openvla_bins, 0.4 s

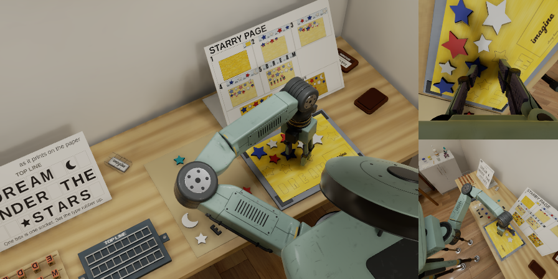R 254 39 1527, 10 62 78, 81 40 -43, 42. Base. Camera 2147, -5 -60 -80

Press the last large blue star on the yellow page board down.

127 124 121 128 128 128 90 128 128 128
